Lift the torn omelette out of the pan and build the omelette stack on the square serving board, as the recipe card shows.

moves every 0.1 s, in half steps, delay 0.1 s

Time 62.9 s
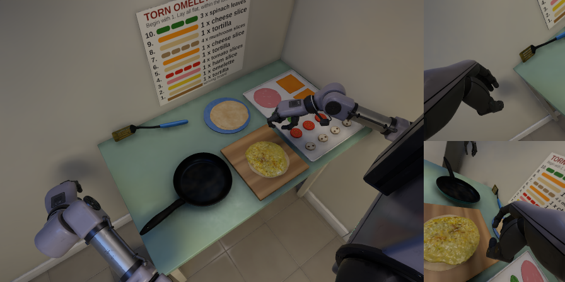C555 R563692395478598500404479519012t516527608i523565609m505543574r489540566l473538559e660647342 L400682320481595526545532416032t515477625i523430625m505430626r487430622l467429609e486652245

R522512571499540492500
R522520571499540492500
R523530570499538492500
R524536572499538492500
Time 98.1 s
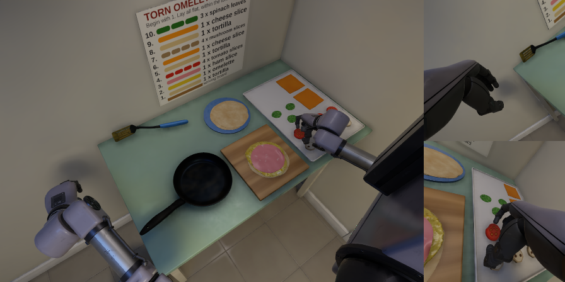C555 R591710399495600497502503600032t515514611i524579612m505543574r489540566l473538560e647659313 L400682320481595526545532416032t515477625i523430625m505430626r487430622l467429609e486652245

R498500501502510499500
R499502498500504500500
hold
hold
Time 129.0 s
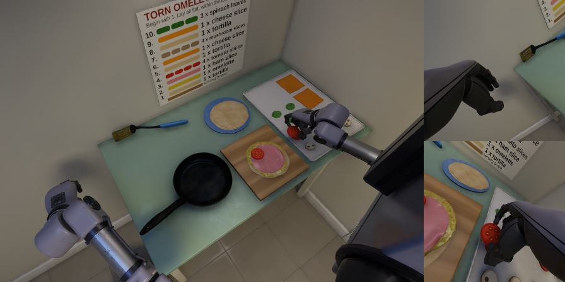C555 R582708400498600500456499590027t515517609i523575610m505544573r489540565l473538559e651657319 L400682320481595526545532416032t515477625i523430625m505430626r487430622l467429609e486652245

R412502442500466500500
R419504443500468500500
R436516456500474500500
R454528469499482498500
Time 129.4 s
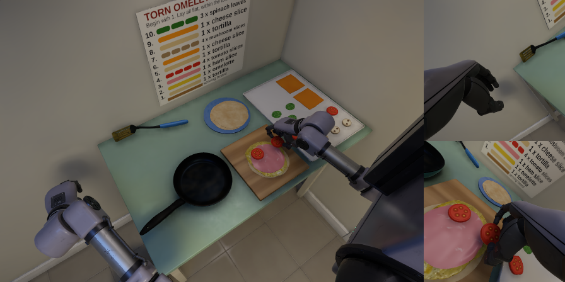C555 R564709388499600500436500577027t515517609i523575610m505544573r489540565l473538559e630664306 L400682320481595526545532416032t515477625i523430625m505430626r487430622l467429609e486652245

R478532483500490500500
R493530494500496500500
R502518499
hold
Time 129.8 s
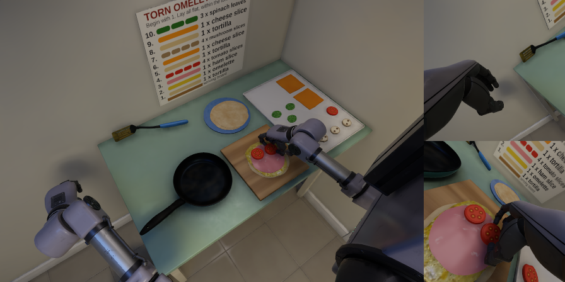C555 R560715385500600500431500573027t515517609i523575610m505544573r489540565l473538559e624664302 L400682320481595526545532416032t515477625i523430625m505430626r487430622l467429609e486652245

hold
hold
Ri500499500r500500501
R500502500t500499500i500501501
Rt500497502i500503503m500500501r500500501
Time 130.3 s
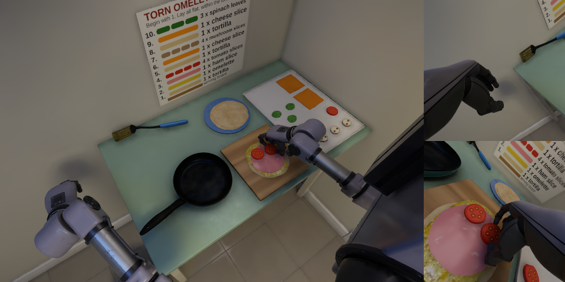C555 R560715385500600500431500573027t515517609i523575610m505544573r489540565l473538559e624664303 L400682320481595526545532416032t515477625i523430625m505430626r487430622l467429609e486652245

Rt500496502i500504502l500500501
hold
hold
hold
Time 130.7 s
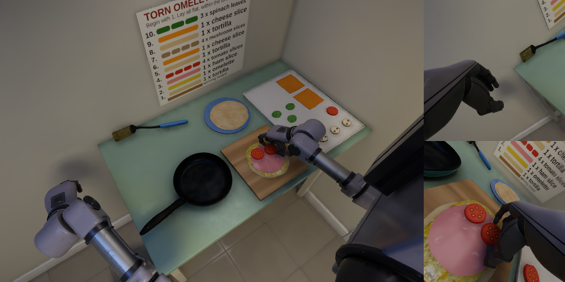C555 R560716385500600500431500573033t515513611i524579612m505544574r489540566l473538560e624664303 L400682320481595526545532416032t515477625i523430625m505430626r487430622l467429609e486652245

hold
R506474504500502500500i500499500
R517450510500506500500
R545450529501518502500
R572468547499530503500t500501499
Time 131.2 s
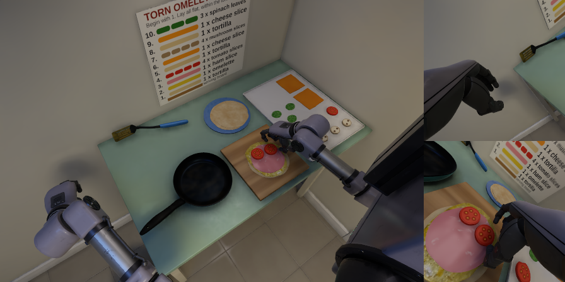C555 R562709387500600500434500575033t515513611i524579612m505544574r489540566l473538560e625664303 L399682320481595526545532416032t515477625i523430625m505430626r487430622l467429609e486652245

R590482557498536501500
R590490559500536500500
R588496558501536502500
R590498559499538503500
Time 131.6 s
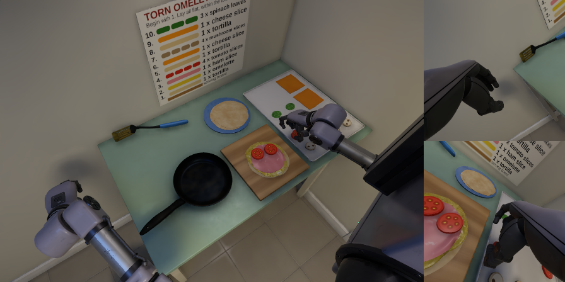C555 R581706399498600500456500590032t515514610i524579612m505544574r489540566l473538560e645660315 L400682320481595526545532416032t515477625i523430625m505430626r487430622l467429609e486652245

R590498559499538503500
R590500559500538500500
R590504559500538500500
R592508559501538502500
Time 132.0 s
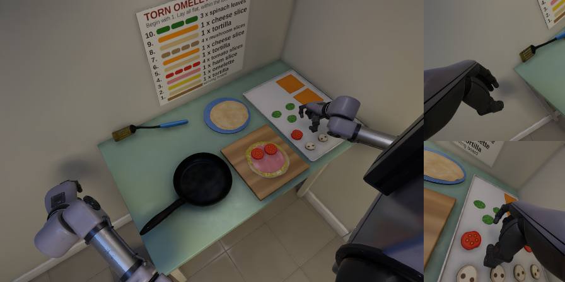C555 R600705411497600499482500598032t515514610i524579612m505544574r489540566l473538560e664648330 L400682320482595526545532416032t515477625i523430625m505430626r487430622l467429609e486652245

R590510557501536502500
R592514559500538500500
R590514559500538500500
R584514555501536502500
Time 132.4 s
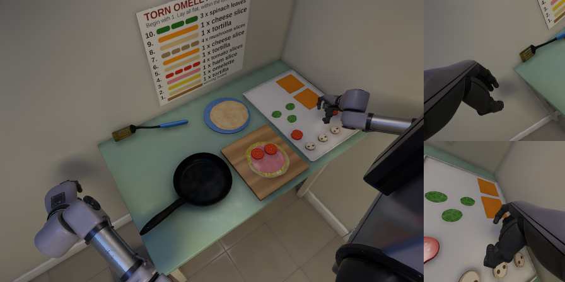C555 R620708424496600500510500600032t515514610i524579612m505544574r489540566l473538560e674635342 L400682320482595526545532416032t515477625i523430625m505430626r487430622l467429609e486652245

R569512545501528502500
R545508529500518500500
R523506514500510500500
R511502506
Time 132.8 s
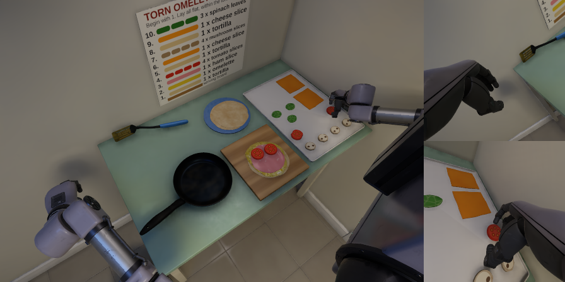C555 R633710432494600501528501596032t515514610i524579612m505544574r489540566l473538560e676629348 L400682320481595526545532416032t515477625i523430625m505430626r487430622l467429609e486652245

R503500501499502498500
R500500500
hold
hold
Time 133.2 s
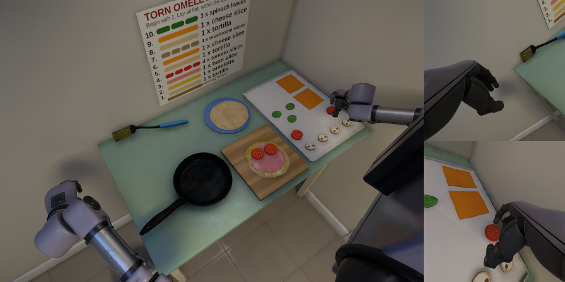C555 R634710433495600501529501596032t515514610i524579612m505544574r489540566l473538560e676629349 L400682320481595526545532416032t515477625i523430625m505430626r487430622l467429609e486652245

R511514511
R522530521503500501500
R528542525
R525542524
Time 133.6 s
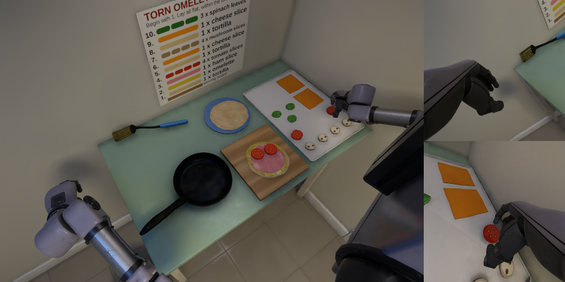C555 R637714436494600501529500596032t515514610i524579612m505544574r489540566l473538560e674632348 L400682320481595526545532416032t515477625i523430625m505430626r487430622l467429609e486652245

R516536517
R506526508
R501520502
R500514500
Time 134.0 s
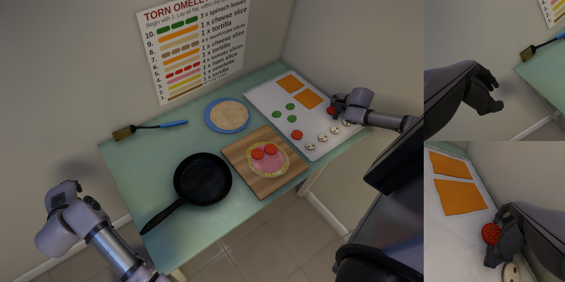C555 R640721439494600501529500596032t515514610i524579612m505544574r489540566l473538560e668638347 L400682320481595526545532416032t515477625i523430625m505430626r487430622l467429609e486652245

R499510498i500501500
hold
Rt500499501i500502501
Rt501499502
Rt501501500i500499500
Rt501503500i500497500m500500499l500500499
R501510497t501506499i500494499m500500497r500500498l500500497
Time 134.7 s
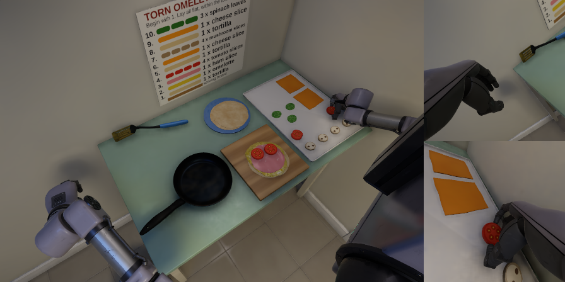C555 R640722439494600502529500596031t515515609i524578610m505544574r489540566l473538560e667640347 L400682320481595526545532416032t515477625i523430625m505430626r487430622l467429609e486652245

Rt500508499i499492498r500500497
R500508496t500508499m500500497r500500497l500500497
Rt501506499i500496499m500500497r500500497
Rt501505500m500500497r500500497l500500498
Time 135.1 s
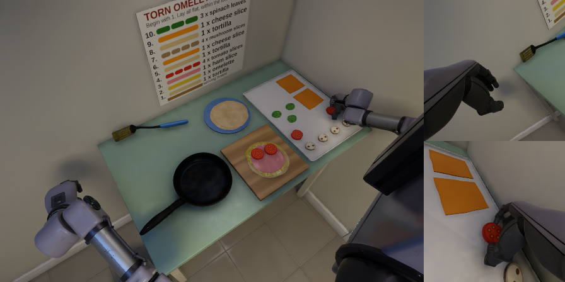C555 R639722439494600502529500596026t515518608i523574609m505544571r489540563l473538556e667640347 L400682320481595526545532416032t515477625i523430625m505430626r487430622l467429609e486652245

Rt501503500i500498500m500500497r500500497l500500498
Rr500501498l500501499
Rt500502500r500501500
Ri500499501m500500502r500500502l500500501
Rm500500503r500500503l500500502
Rt500501501m500500503
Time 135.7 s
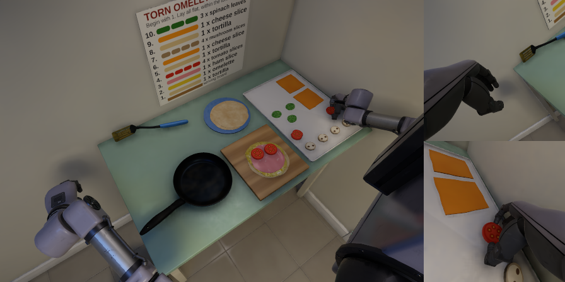C555 R639722439494600502529500596026t515518608i523574609m505544568r488541560l473538555e667640347 L400682320481595526545532416032t515477625i523430625m505430626r487430622l467429609e486652245

Rm500500502r500500502l500500502
R501502497m500500502r500499502
R501500497
R501496497i500499500l500500501
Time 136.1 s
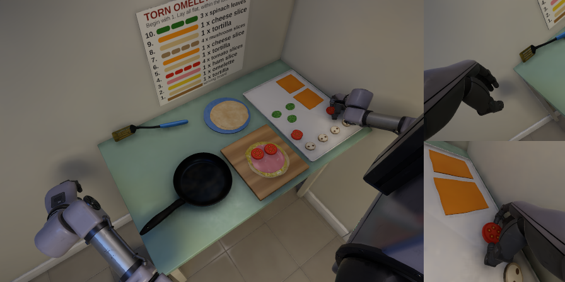C555 R639722439494600502529500596027t515517608i523575609m505544571r489540564l473538557e667640347 L400682320481595526545532416032t515477625i523430625m505430626r487430622l467429609e486652245

R501492497m500500501r500500501
R500484500
R500478500
R500474500
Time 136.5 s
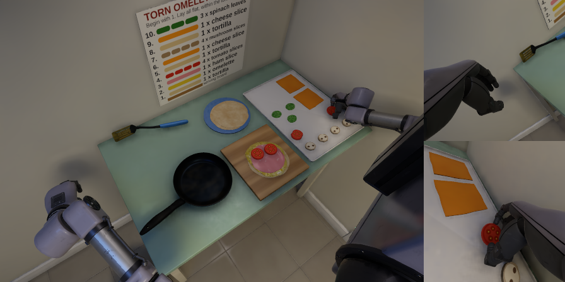C555 R640720439495600502529500596026t515518609i523575609m505544572r489540565l473538558e669638347 L400682320481595526545532416032t515477625i523430625m505430626r487430622l467429609e486652245

R500470500t500498500i500502500m500500502r500500502l500499502
R500472500i500503500
R500482500r500500501
R500494500
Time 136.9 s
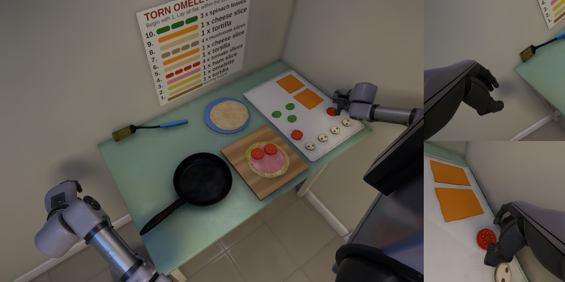C555 R640714439495600502529500596028t515517609i524576609m505544574r489540566l473537560e673632349 L400682320482595526545532416032t515477625i523430625m505430626r487430622l467429609e486652245

hold
hold
R498498496500496500500t500497502i500502502
R496496491500488500500
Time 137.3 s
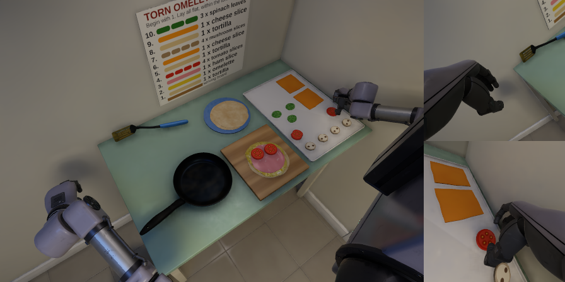C555 R640714439495600502529500596029t515516609i524577609m505544574r489540566l473537560e674631350 L400682320481595526545532416032t515477625i523430625m505430626r487430622l467429609e486652245

R493494483500480500500t500498501
R492490477500474500500
R492490475500470500500
R490490476499470498500
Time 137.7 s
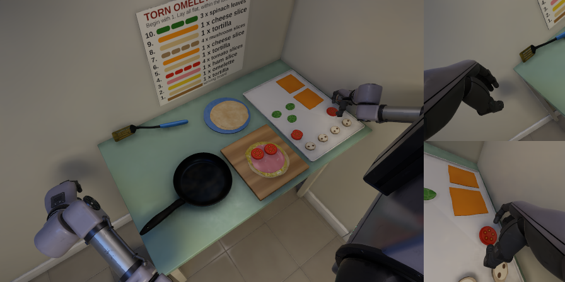C555 R638712435495600501513500599032t515514610i524579611m505544574r489540566l473537560e678626350 L400682320481595526545532416032t515477625i523430625m505430626r487430622l467429609e486652245

R490492481498476501500
R494494485498484501500
R497496493498490501500
R498498496
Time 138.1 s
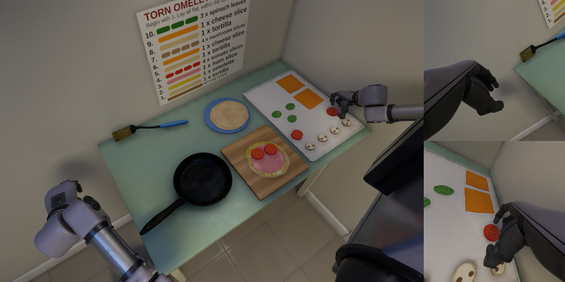C555 R636710431495600500497500600032t515514610i524579611m505544574r489540566l473537560e682618352 L400682320482595526545532416032t515477625i523430625m505430626r487430622l467429609e486652245

hold
hold
hold
R508516514
R514530529
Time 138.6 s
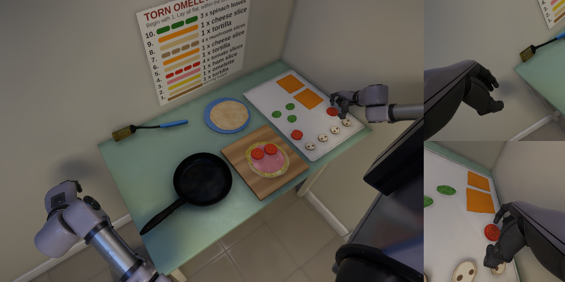C555 R636710431495600499496501600032t515514610i524579611m505544574r489540566l473537560e682617352 L400682320481595526545532416032t515477625i523430625m505430626r487430622l467429609e486652245

R513540531
R513542529502500499500
R509538520
R502528510
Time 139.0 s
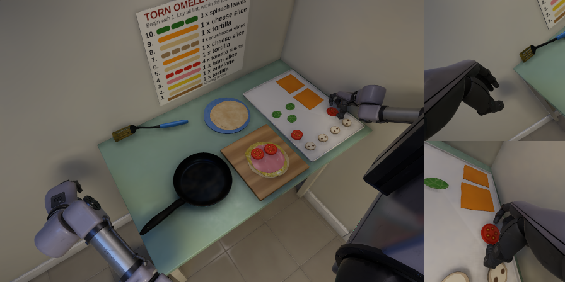C555 R639718437495600499496501600032t515514610i524579611m505544574r489540566l473537560e676629349 L400682320481595526545532416032t515477625i523430625m505430626r487430622l467429609e486652245

R500520504
R501514502
R501510497
hold
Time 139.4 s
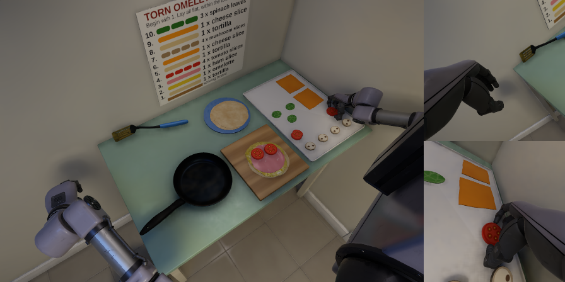C555 R639722439495600500496500600032t515514610i524578610m505544574r489540566l473537560e672634348 L400682320481595526545532416032t515477625i523430625m505430626r487430622l467429609e486652245

Ri500502502
Rt500500502
Rt500502500i500499500
R501510497t501504499i500497499m500500499r500500499l500500499
Rt501507499i500494499m500500497r500500497l500500498
Rt500509499i499492498l500500497
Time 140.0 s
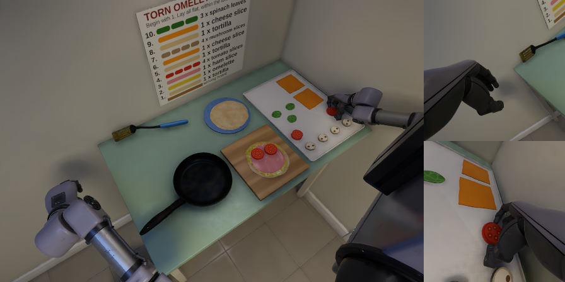C555 R639722439495600500496500600030t516515609i524577609m505544574r489540566l473537559e672635348 L400682321481595526545532416032t515477625i523430625m505430626r487430622l467429609e486652245

R502508495t500507499m500500497r500500497
Rm500500497r500500497l500500497
Rt500504500i500497500m500500497r500500497
Rt500503500i500498500m500500497r500500497l500500498
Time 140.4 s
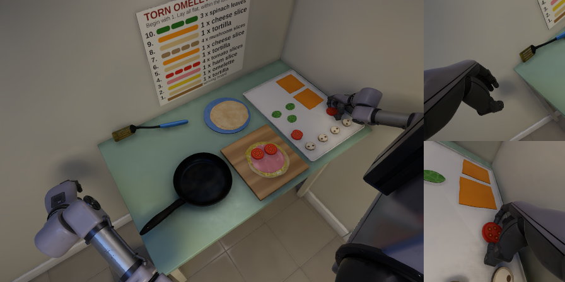C555 R639722439495600500496500600026t515518608i523574609m505544570r489540561l473537556e671635348 L400682320481595526545532416032t515477625i523430625m505430626r487430622l467429609e486652245

Rr500501498l500501499
Rt500502501i500499501r500501500
Rm500500502r500500502l500501501
Rt500501501m500500503r500500503l500500502
Rm500500503r500500503l500500502
Rm500500502l500500502
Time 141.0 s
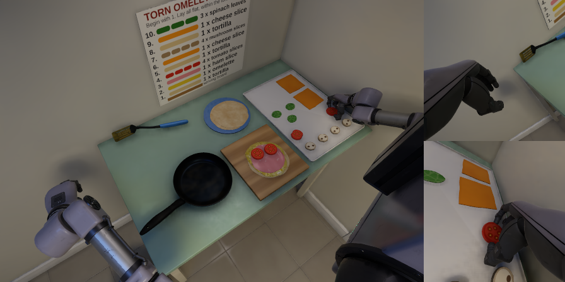C555 R639722439495600500496500600027t515518608i523575609m505544570r489541562l473538556e671635348 L400682320481595526545532416032t515477625i523430625m505430626r487430622l467429609e486652245

R503504497m500500502r500500502
R503500497i500499501
R501496497l500499501
R501492497i500499500m500500501
R502486499r500499501
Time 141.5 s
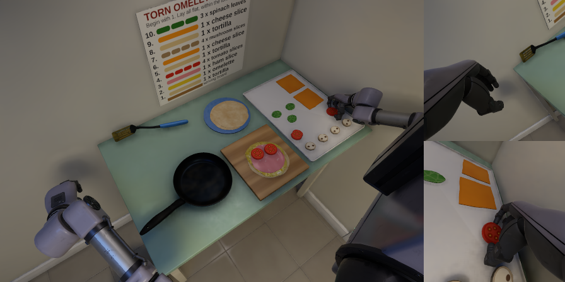C555 R639722438495600500496500600028t515517609i524576610m505544572r489541564l473538558e672634348 L400682320481595526545532416032t515477625i523430625m505430626r487430622l467429609e486652245

R502480499
R500472500
R500470500
R501470502
